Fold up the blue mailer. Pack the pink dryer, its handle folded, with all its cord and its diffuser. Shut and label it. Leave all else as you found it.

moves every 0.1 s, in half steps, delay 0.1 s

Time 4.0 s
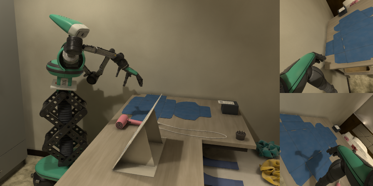C516 R489617710500600500598500520096t515488623i521606624m504606625r487607622l472604602e401545652 L470622808499600500402499481096t515512623i521394624m504394625r487393622l472396602e401635839

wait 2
R502500499
R505502495500500498500e500520492
R508506492501500496500e498536483
R511510488501500496500e499550479
R514510485501502494500e499560479
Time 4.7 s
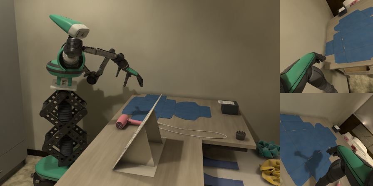C516 R490617709501600501598499520096t515488623i521606624m504606625r487607622l472604602e401551650 L470622808499600500402499481096t515512623i521394624m504394625r487393622l472396602e401635839

R518516488501502494500e503574480
R521520491500502492500e506584483
R524524496500502494500e510596486
R524526502500502492500e514604495
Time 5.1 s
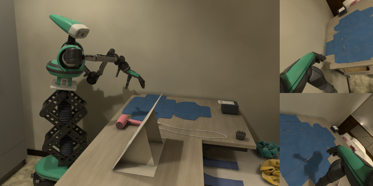C516 R495621706506600501598493519096t515488623i521606624m504606625r487607622l472604602e402568646 L470622808499600500402499481096t515512623i521394624m504394625r487393622l472396602e400634839

R525532508501502494500e517610504
R526532519502502492500e521614516
R529530532e525614525
R526532542500500494500e529612539
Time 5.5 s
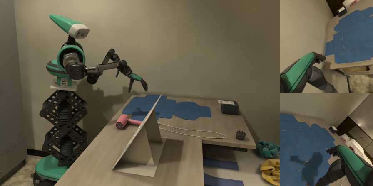C516 R499627709510599502598489518096t515488623i521606624m504606625r487607622l472604602e407591649 L470622808499600500402499481096t515512623i521394624m504394625r487393622l472396602e401634840

R526526552500500494500e533606550
R522524559e533598558
R520518567501500496500e535588567
R517512570501500496500e534578571
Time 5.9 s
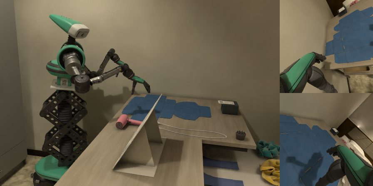C516 R505632721514599503597486518096t515488623i521606624m504606625r487607622l472604602e414610660 L470622808499600500402499481096t515512623i521394624m504394625r487393622l472396602e401634840

R513506571501500496500e532566570
R509500568501498496500e528554569
R506496564e525542564
R504494557e521532557
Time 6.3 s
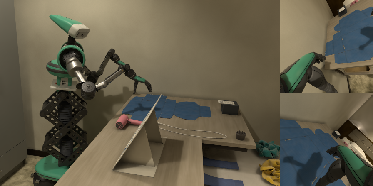C516 R508633734516599504597484519096t515488623i521606624m504606625r487607622l472604602e420622674 L470622808499600500402499481096t515512623i521394624m504394625r487393622l472396602e401634840

R503494546e517524548
R499494535499498498500e511518536
R499496520
R499498510
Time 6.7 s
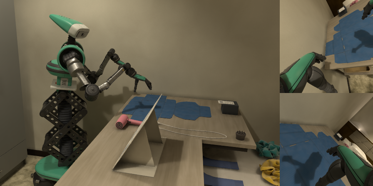C516 R508632743517599503596483520096t515488623i521606624m504606625r487607622l472604602e423626682 L470622808499600500402499481096t515512623i521394624m504394625r487393622l472396602e401635840

hold
hold
hold
B500497495
B501491482
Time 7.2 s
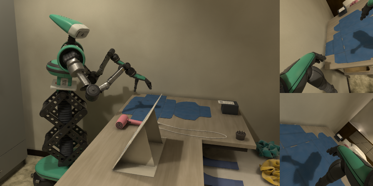C516 R508632743517598503596483520096t515488623i521606624m504606625r487607622l472604602e422626681 L470622808499600500402499481096t515512623i521394624m504394625r487393622l472396602e401634839

B501483466
B501476450
B500469438
B501465429
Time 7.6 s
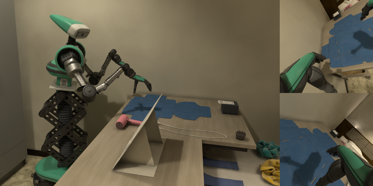C516 R507632720517598501598483509096t515488623i521606624m504606625r487607622l472604602e413626665 L476622789499600500400499492096t515512623i521394624m504394625r487393622l472396602e412635825

B501463426
L498498500 B501464426
B500466430
B500470439
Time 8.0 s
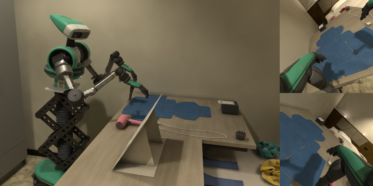C516 R497632677517599498598483489096t515488623i521606624m504606625r487607622l472604602e394626643 L480622750499600501401499512096t515512623i521394624m504394625r487393622l472396602e425634799

B501476452
B501484467
B500492484
hold
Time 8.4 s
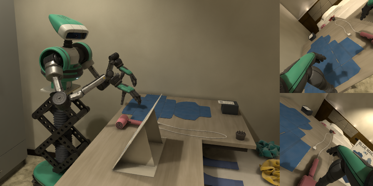C516 R486632651517598496596483477096t515488623i521606624m504606625r487607622l472604602e382626633 L478622726500600501403499524096t515512623i521394624m504394625r487393622l472396602e429634785

hold
hold
hold
hold
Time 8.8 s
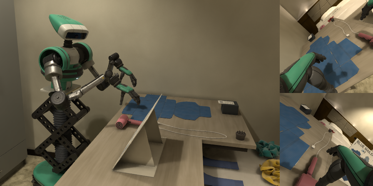C516 R486632653517598496596483477096t515488623i521606624m504606625r487607622l472604602e382626633 L478622727500600500403499524096t515512623i521394624m504394625r487393622l472396602e429634786

hold
hold
hold
Rt514509502i501506498m500502500
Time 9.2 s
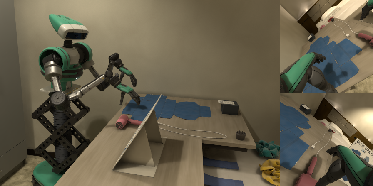C516 R486632652517598496596483477096t515488623i521606624m504606625r487607622l472604602e382626633 L478622727499600501403499524096t515512623i521394624m504394625r487393622l472396602e429634786

Rt545536498i502518491m500514497r499507498l499501499
Rt560566481i504527484m500523494r498516493l497504498
Rt543587461i505531477m500535485r496531482l493511492
Rt504584453i504520483m500530483r496525484l489519483
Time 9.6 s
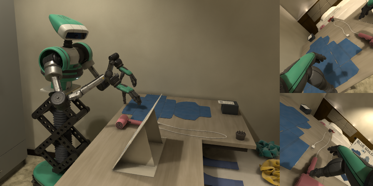C516 R486632652517598496596483477078t569531616i524626614m504624622r486617618l471605602e382626633 L478622727499600501403499524096t515512623i521394624m504394625r487393622l472396602e429634786

Rt481556466i502510490r497521484l491513487
Rt478527485i500505495m501511490r498510490l495507492
Ri500504495l498503496
R501502502t494503499m500504496 L503500503
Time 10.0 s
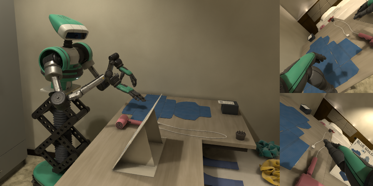C516 R486632652517598496596483477028t559602575i526639602m504651605r482643599l461619591e382626633 L478622727499600501403499524096t515512623i521394624m504394625r487393622l472396602e429634786

R520520528502500507500i501503496r500501499 L526512527500496500500e509494537
R543542557504500516500m500501499 L554526555500492502500e509492560
R561554578505500520500l499504495 L574534575500490502500
R562558580503500521500 L577536578500488502500
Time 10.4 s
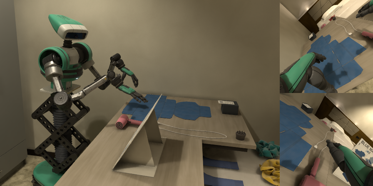C516 R491637659510599498597490477028t555604575i527640601m504653602r482645597l461619590e392627640 L485625734499600501402499521096t515512623i521394624m504394625r487393622l472396602e430633794

R560558579503498519500i500503496 L575536577500488502500
R556556578505498520500 L574534575500488502500
R558556579505500520500 L574534575500488500500
R559558577505500520500 L574534575500488500500
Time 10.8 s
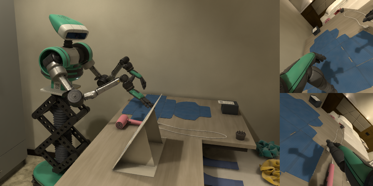C516 R504650677493600502597507477028t555604575i526640601m504654602r482645597l461621588e407624654 L503634751497600500401497512096t515512623i521394624m504394625r487393622l472396602e430633802

R552552569504500517500 L575536577500488500500
R543544558503500513500 L575534577500488500500
R526526536502500507500 L574534575500490500500
L572532572500490500500
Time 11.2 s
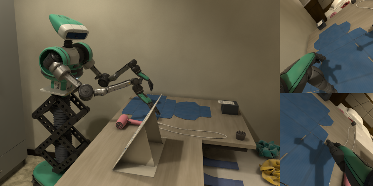C516 R513659688483598504596518477028t555604575i526640601m504654602r482645597l461621588e417618667 L516640765495600500400495505096t515512623i521394624m504394625r487393622l472396602e431630806

R500500500 L572534574500488500500
L574534573500488500500
L576534575500488500500
L576534575500488500500
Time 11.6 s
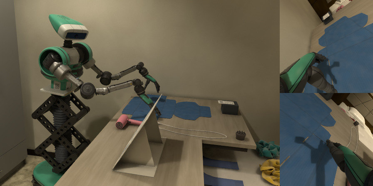C516 R513659688483598504596518477028t555604575i526640601m504654602r482645597l460621588e417618667 L531647779494600499400494497096t515512623i521394624m504394625r487393622l472396602e436626807

Rl500499500 L574534575500488498500
L574534573502488499500
L575534571502488500500
Rl499504495 L571532568500490500500
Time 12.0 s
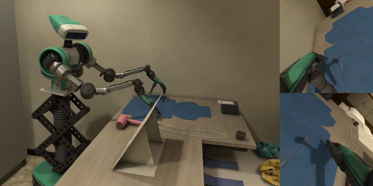C516 R513659688483598504596517477028t555604575i526640601m504654602r482645597l461618591e417619667 L548656796493600499401493488096t515512623i521394624m504394625r487393622l472396602e445616805

L548522545500494498500
L522508520
hold
hold
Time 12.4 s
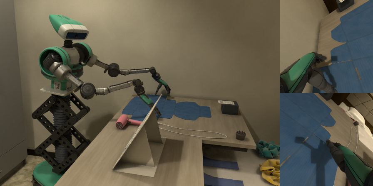C516 R513659688483598504596518477028t555604575i526640601m504654602r482645597l461621588e417619667 L555659802493600499401493485096t515512623i521394624m504394625r487393622l472396602e450608803

hold
hold
hold
hold
L499498498
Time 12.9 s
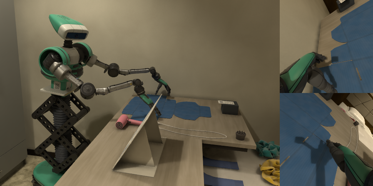C516 R513659688483598504596518477028t555604575i526640601m504654602r482645597l460621588e417619667 L555659802493600499401493485096t515512623i521394624m504394625r487393622l472396602e449609803

hold
hold
hold
R502514499 L502518500
R505530497 L504536499
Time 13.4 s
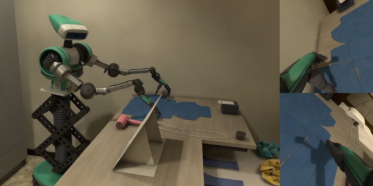C516 R513659688483598504596517477028t555604575i526640601m505654602r482645597l460621588e417619667 L555659802493600499401493485096t515512623i521394624m504394625r487393622l472396602e450609802

R502536499 L504542499
R500528500 L502530499
R500524500 L500524502
R500520500 L498520501
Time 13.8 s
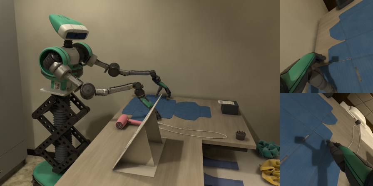C516 R514666688483598504596518477028t555604575i526640601m504654602r482645597l460621588e417619668 L556666802493600499401493485096t515512623i521394624m504394625r487393622l472396602e451608800

R498512500l500499500 L498512500
Ri500502497 L498512500
Ri500502497
Ri500503497m500498502l499504495
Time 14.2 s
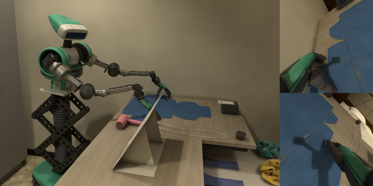C516 R514667688484599504596517477029t555604575i526641600m505655600r482645597l461618591e416620668 L556667802495600499401495485096t515512623i521394624m504395625r487393622l472396602e450608800

Ri500503496
R498506501i500503496m499498503 L493510502m500498501
R493506502i500503496 L486508507499504506500
R484506504i500502498m499497504 L476506512498508508500
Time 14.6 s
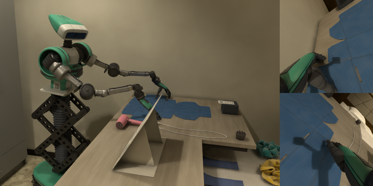C516 R513668688484599504596516477030t555604575i526642599m505655600r482645597l460621588e416621668 L555667802495600500401495486096t515512623i521394624m504394625r487393622l472396602e449609801

R474506504i501502498m499496505 L468506519498512508500
R460504504i501501498m500495506 L454506519500514506500
R445504505i501501498 L440506518500512506500m499505501
R434502506i500502497m500494506 L430506515499510506500m499507502
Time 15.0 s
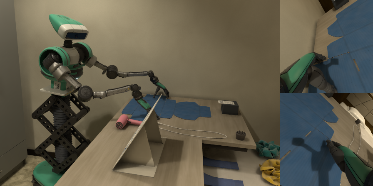C516 R508668689485599504596516478031t555604575i527643597m504656599r482645597l460621588e410626664 L549667805494600500400494494096t515512623i521394624m504388625r487393622l472396602e442618808

R431502505i500501498m500494506e458524462 L428506515499510506500m499508502
R431504505i500502496e459520460 L428506515499510506500m499508502
R433504505i500500499m500495505e459520467 L429506513500510506500m499509501
R432504507501500504500i500500499m499495505e456522476 L428506515500510506500e443522545
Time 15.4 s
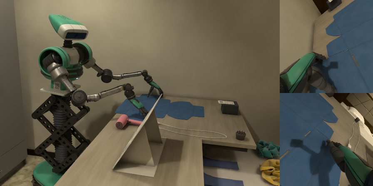C516 R493668691485599504596516478029t555604575i527642599m505654600r482645597l460621588e401631657 L534667808493600501400493502096t515512623i521394624m504391625r487393622l472396602e430627817

R432504507i500501498 L428506515500510506500m500508501
R430504507 L428506515499510506500m501507501
R430504507 L429506513499512506500
R430504507i500503496 L429506513500512506500
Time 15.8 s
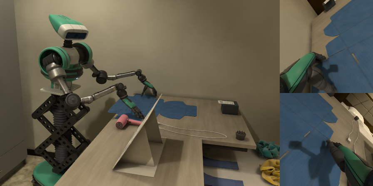C516 R480668692485599504596515478028t555604575i527641600m504653601r482645597l460621588e391635653 L520667811493600501401493509096t515512623i521394624m504394625r487393622l472396602e418630826

R430504507m500496505 L429506513500510506500
R445504506i500503495 L442506510500508506500m500505502
R470502503i500503495 L467506506
Ri500503495m500495507
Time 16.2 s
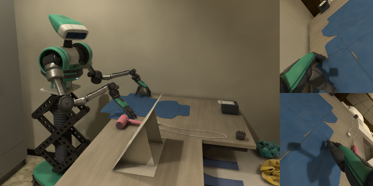C516 R469668693485599504596516478029t555604575i526642599m504654601r482645597l460621588e384637650 L510666813492600502401492514096t515512623i521394624m504394625r487393622l472396602e409631831

R498504500l500499500
Ri501503497
R500500500m500492508 L496504499t500497501i500503501m500502501r500503500l500502501
R505480497m499491509l499504495 L497484497t500492501i500508501m499500500r500508500l500506503
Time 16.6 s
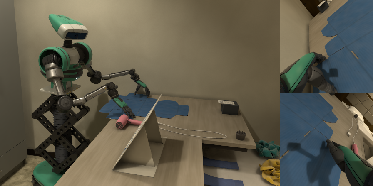C516 R469668693485599504596516478030t555604575i527644597m505654602r482645597l461619590e384637650 L510666813492600502401492514096t515512623i521394624m504394626r487393622l472396602e409631831

R514460493501498502500 L497462487499502504500m500500499r500505500l500504502
R530464479501482494500i500499501m499496504 L482458456498510500500t500491502i500504501m500505499r500506500l500504502
R546482464502466484500m500505494 L462472422499522498500t500491502i500503501m500508500r500505500l500504502
R556500450504454478500m501507493 L446490397499528498500t500498500i500503500m500502500r500502500l500497498
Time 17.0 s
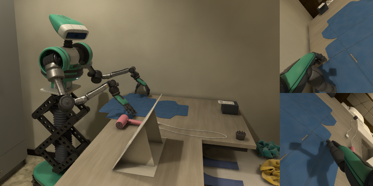C516 R475662690488599503599512489026t555604575i527644597m504647609r482645597l460621588e386635647 L506660805492600502403491521086t515501625i521402626m504399625r488402622l472402605e408631831

R561506448505450474500m501507493l500502497 L444494389499530498500t500500499m500504500r500503500l500499500
R564510444505450472500 L444498387497530497500t500502499i500502499m500505500l500502501
R563510446505452472500 L444498389497530497500m500505500
R565512448505452472500m500501498 L443498391497530497500t500494500i500503500m500502500
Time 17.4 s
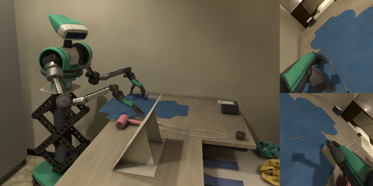C516 R487664679504600504597495524030t555604575i527644597m505654602r482645597l461620588e385630639 L495659783495600502409495541081t515501625i521406625m504404625r488405622l472403606e404634829

R566514451505450472500m500502498 L441498390497530497500t500481500i500510501m500503500
R577522458509450473500 L443496391497530495500t500498500i500501500m500501500
R586528464512452476500 L444498389497528495500t500506499i500497500m500501500
R583530476513460481500 L445500391497528495500
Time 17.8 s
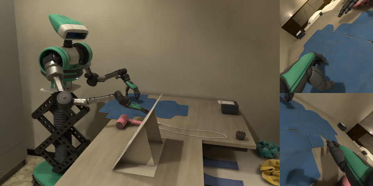C516 R503668671518598513581478554031t555604575i527644597m505655600r482645597l461620588e393625640 L483658760499600501419498559072t515495625i521409626m504406625r488405622l472404607e403637825

R570526485510468484500m500499501 L448506398497528497500e503520464
R541516494507480489500 L457522417498518500500t500502500e496520466
L470538441e489516472
Rm500499501 L483542469500502500500e483510485
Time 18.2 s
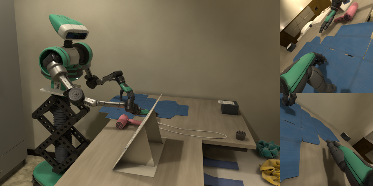C516 R513672669522595521570470564030t555604575i527644597m505654601r482645597l461620588e405622647 L475661744500600501427499569080t515501624i521406626m504406625r488405622l472404607e403641818

L493536488e483506496
L498526500497500495500e480502505
L498516501496500491500
L495514503497500487500
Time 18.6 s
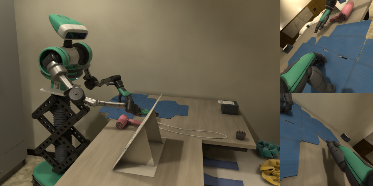C516 R513671669523595521570469564030t555604575i527644597m505653602r482645597l461621588e405622647 L473666741502600499428502569080t515501624i521406626m504407625r488405622l472404607e399641818

L495516503498500483500
L495516503497500481500m500498501
L495516505495500480500
L497516505495500480500
